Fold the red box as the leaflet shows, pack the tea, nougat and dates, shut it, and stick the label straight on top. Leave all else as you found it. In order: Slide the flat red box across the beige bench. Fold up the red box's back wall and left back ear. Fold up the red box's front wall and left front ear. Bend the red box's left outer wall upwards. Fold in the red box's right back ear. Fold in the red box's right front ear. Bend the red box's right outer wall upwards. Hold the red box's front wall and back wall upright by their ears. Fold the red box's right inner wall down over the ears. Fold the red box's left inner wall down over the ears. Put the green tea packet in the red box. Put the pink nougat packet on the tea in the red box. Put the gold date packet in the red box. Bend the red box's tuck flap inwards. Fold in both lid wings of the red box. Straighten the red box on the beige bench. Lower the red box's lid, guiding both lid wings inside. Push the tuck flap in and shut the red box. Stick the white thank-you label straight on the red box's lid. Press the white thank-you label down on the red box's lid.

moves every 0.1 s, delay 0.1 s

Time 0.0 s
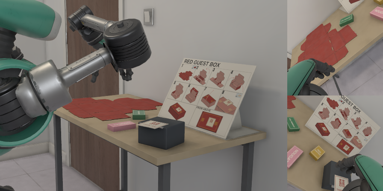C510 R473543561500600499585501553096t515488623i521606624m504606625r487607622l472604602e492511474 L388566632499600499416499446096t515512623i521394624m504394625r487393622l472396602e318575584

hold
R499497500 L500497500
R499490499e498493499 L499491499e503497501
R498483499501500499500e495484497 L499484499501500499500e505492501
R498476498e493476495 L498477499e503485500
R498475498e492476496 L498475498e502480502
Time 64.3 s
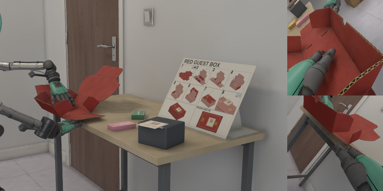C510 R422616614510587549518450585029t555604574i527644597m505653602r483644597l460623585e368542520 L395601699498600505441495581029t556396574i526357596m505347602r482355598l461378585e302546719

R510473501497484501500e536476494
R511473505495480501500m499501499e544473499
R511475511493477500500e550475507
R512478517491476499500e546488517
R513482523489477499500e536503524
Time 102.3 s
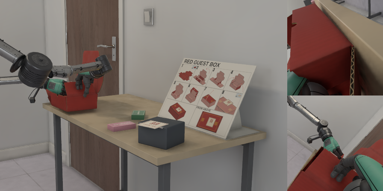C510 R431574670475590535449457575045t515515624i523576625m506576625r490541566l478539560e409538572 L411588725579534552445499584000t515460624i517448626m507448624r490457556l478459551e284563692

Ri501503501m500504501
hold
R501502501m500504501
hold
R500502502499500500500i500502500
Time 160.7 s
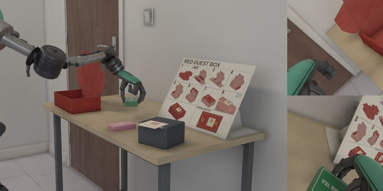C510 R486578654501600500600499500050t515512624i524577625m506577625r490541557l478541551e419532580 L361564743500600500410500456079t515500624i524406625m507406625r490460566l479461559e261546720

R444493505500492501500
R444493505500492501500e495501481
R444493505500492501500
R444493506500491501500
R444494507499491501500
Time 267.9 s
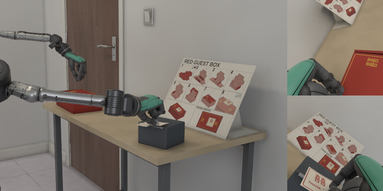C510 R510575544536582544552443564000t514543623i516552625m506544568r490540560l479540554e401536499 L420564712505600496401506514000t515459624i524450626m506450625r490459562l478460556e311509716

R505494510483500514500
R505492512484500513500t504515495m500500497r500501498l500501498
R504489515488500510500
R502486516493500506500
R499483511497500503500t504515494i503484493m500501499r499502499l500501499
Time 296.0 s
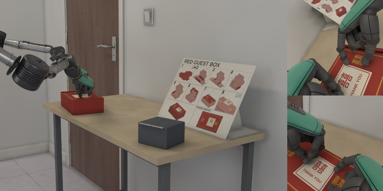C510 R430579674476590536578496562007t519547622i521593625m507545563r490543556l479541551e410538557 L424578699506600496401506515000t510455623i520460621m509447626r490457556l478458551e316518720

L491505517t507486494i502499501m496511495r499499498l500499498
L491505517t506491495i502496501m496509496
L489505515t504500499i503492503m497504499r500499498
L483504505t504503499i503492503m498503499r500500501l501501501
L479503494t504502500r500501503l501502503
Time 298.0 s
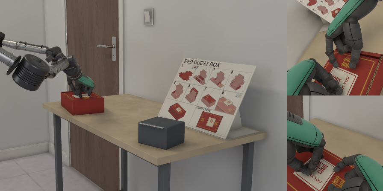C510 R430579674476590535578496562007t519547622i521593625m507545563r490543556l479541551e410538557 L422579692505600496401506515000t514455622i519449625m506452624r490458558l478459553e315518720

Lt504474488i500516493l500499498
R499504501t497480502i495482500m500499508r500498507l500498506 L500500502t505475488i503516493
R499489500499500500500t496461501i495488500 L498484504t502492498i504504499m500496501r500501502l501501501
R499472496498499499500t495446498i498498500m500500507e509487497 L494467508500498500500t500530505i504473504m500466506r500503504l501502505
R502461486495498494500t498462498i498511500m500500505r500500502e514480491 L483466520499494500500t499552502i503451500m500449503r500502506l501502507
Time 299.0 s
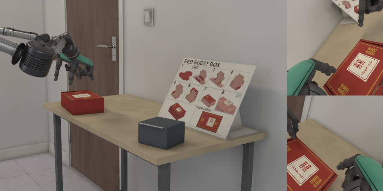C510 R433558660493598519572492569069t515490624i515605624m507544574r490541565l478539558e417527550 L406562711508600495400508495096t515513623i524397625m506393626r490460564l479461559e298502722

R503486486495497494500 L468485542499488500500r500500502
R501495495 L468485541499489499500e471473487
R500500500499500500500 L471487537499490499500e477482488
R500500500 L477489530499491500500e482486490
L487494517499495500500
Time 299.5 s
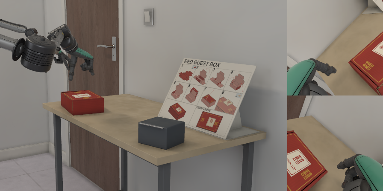C510 R434553655500599512569491572072t515488623i515606624m507544574r490540566l479539560e419522547 L389554733511599494404509474096t515513623i524398626m506394625r490460566l479461559e280485715

L495499506
hold
hold
hold
hold
R499499500 L499500498
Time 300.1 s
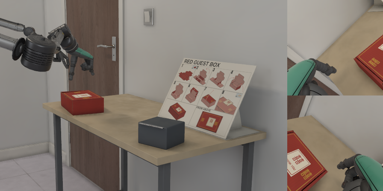C510 R434553655500599512569491572072t515488623i515606624m507544574r490540566l479539560e419522547 L387553734511599494404509473096t515513623i524398626m506394625r490460566l479461559e280484714

R498499500 L499499498
L499499498
hold
hold
R502513511505504507500t500506501i500498500 L514505488500504501500t500496501i500499500m500502500
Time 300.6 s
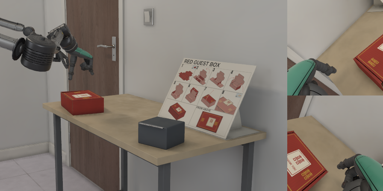C510 R434553655500599512569491572072t515488623i515606624m507544574r490540566l479539560e419522547 L387553734511599494404509473096t515513623i524398626m506394625r490460566l479461559e279484714

R504527522510509513500t500512502i499493502 L529510476501509501500t500493502i500502500m500505500
R505535528513512516500t500516501i500489501 L538513470501513501500t500493501m500505500
R505535528513512516500t500513500i500485501 L539513469502513500500t500494501i500503500m500505500
R503533521510509513500t500510500i500488500 L539512467502513500500i500504499m500505500
R501530512506506508500t500511500i500489500e492514507 L538512467502513500500m500505500
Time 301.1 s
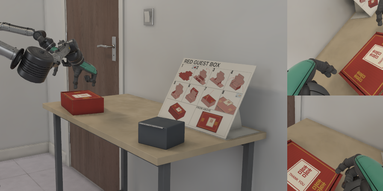C510 R435568667480593531581498558046t515506624i515590625m507544574r490540566l479539560e414531553 L403559721508599494401508491089t515505624i524402626m506400625r490460566l479461559e291495720

R501524506503503503500t500514500i500488500 L539512467501513500500i500504500m500505500
R500518502t500512500i500488500 L539512467501513501500i500506500m500505500
R501510500501501500500t500499500i500499500 L539512467502513501500t500503499i500506500m500505500
Rt501507499i501492499m500500499r500500499l500500499 L538512469502513500500t500506499i500505500m500505500
Rt500499500i500497500m499500500r500501500l500500499 L531513474501511500500i500506500m500505500
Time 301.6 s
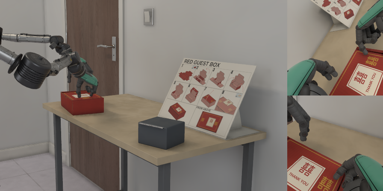C510 R435577670477591535584500555028t515518625i515577626m507544574r490540566l479539560e411536555 L424566704505600495401505515080t515505625i523410625m506408625r490460566l479461559e313513722

Rt500503500i500495500l500499500 L523514480501508500500i500506500m500505500
Rt500510498i500490498m500500499r500500499l500500499 L512516489i500505500m500505500e515507495
Rt500502500i500499500m500500501r500499500l500500501 L504516496500501499500i500505500m500505500
Rt500499500m500500501 L500509500i500505500m500505500
Rr500500501l500500501 L499504500i500505500m500505500
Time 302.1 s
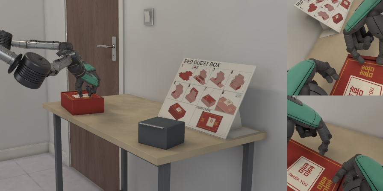C510 R435577670477591535584500555018t515524624i516570625m506544574r490540566l478539560e411536555 L433574697504600495403505525075t515508624i523420625m506417625r490460566l479461559e325520718

Li500505500m500505500
Li500505500m501505500
Li500505500m501505500
Li500505500m500505500
Li500505500m500505500
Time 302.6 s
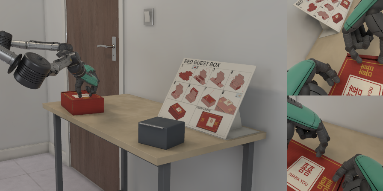C510 R435577670477591535584500555020t515522624i516572625m506544574r490540566l478539560e411536555 L433574697504600495403506525068t515508624i523427625m507424625r490460566l479461559e325520718

Li500504500m500505500
Li500504500m500505500
Li500504500m500505500
Li500504500m500505500
Li500505500m500505500
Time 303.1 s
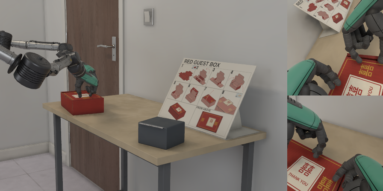C510 R435577670477591535584500555020t515522624i516572625m506544574r490540566l478539560e411536555 L433574697504600495403506525060t515508624i523434625m506432625r490460566l479461559e325520718

Li500505500m500505500
Li500505500m500505500
Li500505500m500505500
Li500505500m500505500
Li500505500m500505500
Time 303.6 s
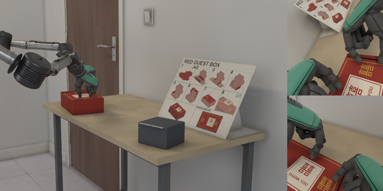C510 R435577670477591535584500555020t515522624i516572625m506544574r490540566l478539560e411536555 L433574697504600495403506525052t515508624i523441625m506440625r490460566l479461559e325520718

Li500505500m500505500
Li500505500m500505500
Li500505500m500505500
Lt500494501i500502499m500502499
Lt500499500i500501500m500501500
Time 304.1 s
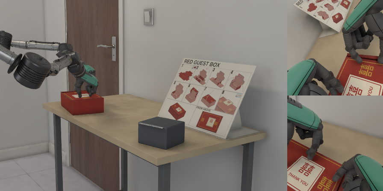C510 R435577670477591535584500555020t515522624i516572625m506544574r490540566l478539560e411536555 L433574697504600495403506525043t515507625i523449626m506448625r490460566l479461559e325520718

Lt500496500i500501500m500501500
Lt500497499i500501500
Lt500496500
Lt500496500m500501500
Lt500495500
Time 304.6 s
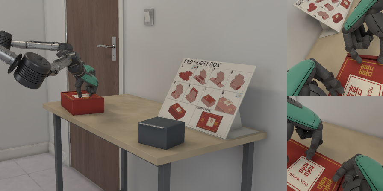C510 R435577670477591535584500555020t515522624i516572625m506544574r490540566l478539560e411536555 L433574697504600495403506525036t515501625i523450625m506449625r490460566l479461559e325520718

hold
Lt500495500
Lt499492500
Lt499491500
Lt500489500
Lt500488500
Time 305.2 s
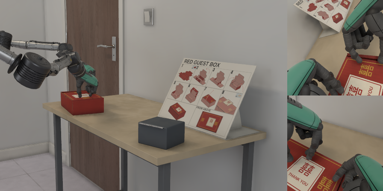C510 R435577670477591535584500555020t515522624i516572625m506544574r490540566l478539560e411536555 L433574697504600495403506525024t515489625i523450625m506450625r490460566l479461559e325520718

Lt500488500
Lt500490500
Lt500491500
Lt500492500
Lt500492500
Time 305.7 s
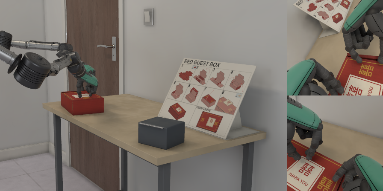C510 R435577670477591535584500555020t515522624i516572625m506544574r490540566l478539560e411536555 L433574697504600495403506525009t515474625i523450625m506450625r490460566l479461559e325520718

Lt500493500
R499502500 Lt500493500
R498505501 Lt500493500
R498507501 Lt500493500
R500506500 Lt500494499
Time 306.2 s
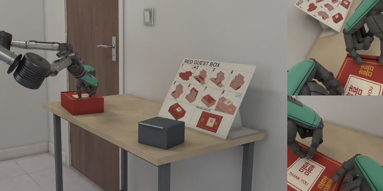C510 R435578670477591535584500555020t515522624i516572625m506544574r490540566l478539560e411537555 L433574697504600495403506525000t515463625i523450625m506450625r490460566l479461559e325520718

R500507499i499501500 Lt501487495i498506498m499506497r500500499l500500499
R500508499 Lt502481492i498509496m499509495r500500497l501500497
R499508499 Lt501491497i499505498m499505498
Lt500498499i500501499m500501499r500500497l501499497
Lm500501500r500500497l500500498
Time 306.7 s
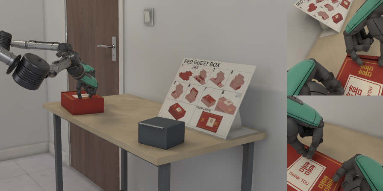C510 R435579670478590536584498555020t515522624i516571625m506544574r490540566l478539560e410537555 L433574697505600495403506525000t515458624i524450625m506451625r490460563l479460556e325520718

Rt500499501 Ll500500498
Ri498502501 Lr500499498l500499499
hold
L501500501
L502500502
Ri498503501 Lr499500500
Rt499498500 Ll500501500
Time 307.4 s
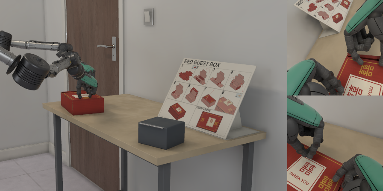C510 R435579670478590536583498555020t515522625i515571625m506544574r490540566l478539560e411537555 L433574697504600495403506525000t515459624i524450625m506450625r490459560l479459554e325521718

Ri498503500
R500509499t500499500i499504500
L500503500
R500508499 L500511500
R500507499t500499499 L500515500500501500500
L500512500
Ri499504500 L501505498
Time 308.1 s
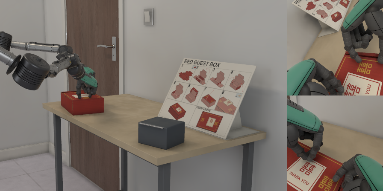C510 R435579670478590536583498555021t515521624i515571625m506544574r490540566l478539560e411537555 L433577697504600495404506526000t515459624i524450625m506450625r490459560l478460554e325522718

Rt500501500i498505500 L503503494t500494498i499503499m500502499r500500501
L505503489t502483493i497508497m499507496
Ri498504501 L506502487t503473487i496513494m499512493r500499499l500499499
L507502486t504471486i496513494m499513492r500499498l500499498
L507502487r500499497
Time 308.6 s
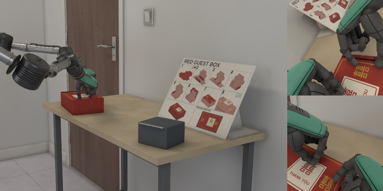C510 R435579670478590536584498555021t515522624i515572625m506544574r490540566l478539560e410538555 L434578693505600495404506526000t515456623i524451625m505452624r490459560l478460554e327523717

L501501488t503477488m500510494r500499497l500499498
Ri499505501 L488500488m500509494
L482500490t503478488r500499498
L488501495r500499499l501500499
L496502500
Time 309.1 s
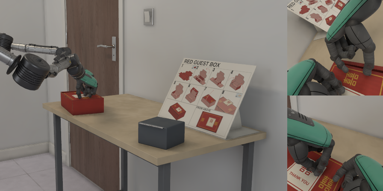C510 R435579670478590536584498555021t515522624i515571625m506544574r490540566l478539560e410538555 L431579686505600496404506526000t516452622i525451625m506455623r490457556l478458552e325523718

L498502507t502479489i494512495m499508495r500499499l500500499
L497501512t501488494i496507497m499504498r500499498l500499498
L495502514t499496497i498505498m499500500
L495502514t498505500i501502499m500496502r500499498l500499499
L495502514m500496502r500500501l500501502
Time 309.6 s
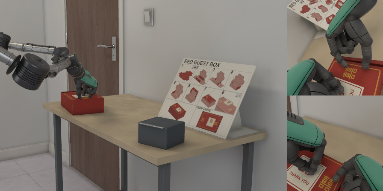C510 R435579670478590536584498555021t515522624i515571625m506544574r490540566l478539560e410538555 L429579690505600495404506526000t515453622i524449626m505454623r490456555l478457549e323522718

L492501510i500501500r500501503l501502503
Ri498506500 L483501501i500501500r500502504l501502504
L480501494r500502504l501501503
L488501495
L498502496t499503501
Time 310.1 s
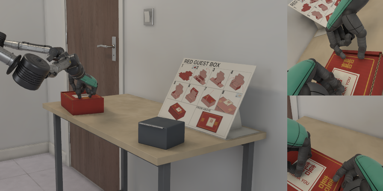C510 R435579670478590536584498555021t515522624i515572625m506544574r490540566l478539560e410538555 L422579692505600495404506526000t516455622i525449626m505453624r490458559l478460553e315519720

L504502493t499503501r500500501l500500501
Ri499505501 L506501489t499503500m499497502
L507501488
L507501488e510502499
L507501488m500497501
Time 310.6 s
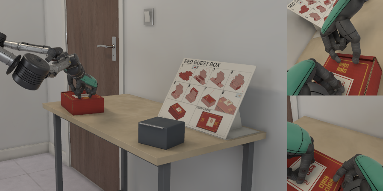C510 R435579670478590536584498555021t515522624i515572625m506544574r490540566l478539560e411538555 L423579687505600495404506526000t515457621i525449626m504452624r490459560l478460555e319520719

L505502489
L503502495
Ri498506501 Li500501500
hold
hold
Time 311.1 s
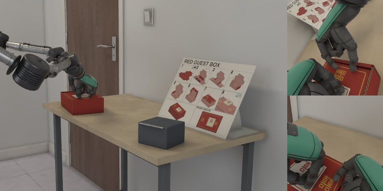C510 R435579670478590536584498555021t515522624i515572625m506544574r490540566l478539560e411538555 L425579684505600496404506526000t515458621i525450626m504452624r490459560l478460555e321521719

R501501499t500495500i499512501 L501495501t499503502i500498501m500497502
R501494499t500489500i499519500 L500488501t498520505i503483504m500480506r500500502l500500502
R501484500t500484500i499525498 L501480501t499539503i503459502m501454504r500502503l501501504
R500475500t500483500i501517498 L499475501t501546499i501454499m501453500r500502504
R499469495498500499500t500482500i501510499e508486497 L495471506500498500500t501535497i500463496r500501503l501501503
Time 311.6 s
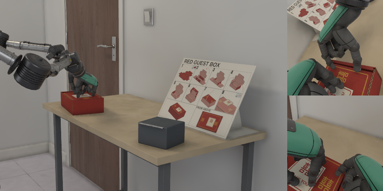C510 R435574670477591535584500555045t515509624i514594625m506544574r490540566l478539560e412536555 L425573684505600495404506526049t514486626i528424630m505418631r490460563l479460557e320519720

R498467489497499497500t500483499i501508499e510483493 L490470514499496500500t500520497i497477495m501483496
R498470479494497493500t500488499i500506500 L484476528499493500500r500499502l500500501
R497477470491496490500 L477485538499490500500t500502499
R497480466490495488500 L474490543498489500500
R496481466489495488500t500499500 L473490543498489499500t501499500i499500500m501500499
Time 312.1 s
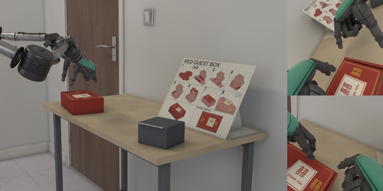C510 R434560660487596526581495558071t515488623i515605624m506544574r490540566l478539560e417528547 L417561697506600495401507514096t514513623i524394624m506393626r490460566l479461560e306508722

R497483468490496489500 L474490543499488499500
R497486473492496491500 L474490543499488500500
R499492484495498495500 L474491543498489500500
L475491543498489499500
R500500500499500500500 L477492538499490500500
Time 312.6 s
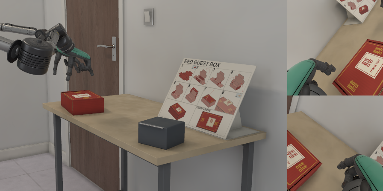C510 R434553646501599513576491564072t515487623i515605624m506544574r490540566l478539560e418523540 L404556717509599493400508495096t515512623i524394624m507393625r490460566l479461560e293496721

L481493531499492500500
L489496518500495500500
hold
hold
hold
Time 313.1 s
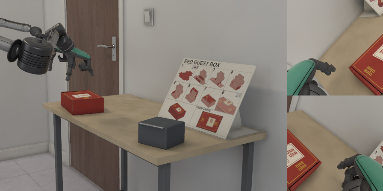C510 R434553646501599512576491564072t515488623i515605624m506544574r490540566l478539560e418523540 L396553730511599493402509482096t515512623i524394624m507393625r490460566l479461560e286489718

hold
hold
L499499499
hold
L500500499
hold
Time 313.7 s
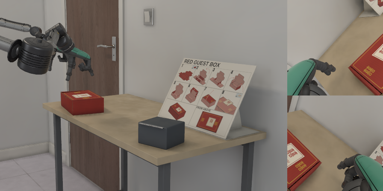C510 R434553646501599512576491564072t515488623i515605624m506544574r490540566l478539560e418523540 L396553730510599493402509483096t515512623i524394624m507393625r490460566l479461560e286489718

hold
hold
hold
hold
hold
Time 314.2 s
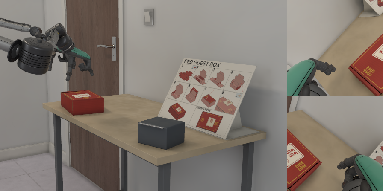C510 R434553646501599512576491564072t515488623i515605624m506544574r490540566l478539560e418523540 L396553730510599493402509483096t515512623i524394624m507393625r490460566l479461560e286489718

hold
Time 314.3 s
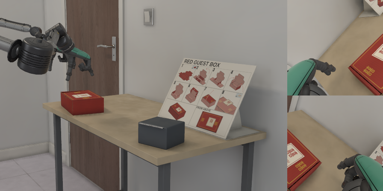C510 R434553646501599512576491564072t515488623i515605624m506544574r490540566l478539560e418523540 L396553730510599493402509483096t515512623i524394624m507393625r490460566l479461560e286489718

hold
hold
hold
hold
hold
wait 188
done
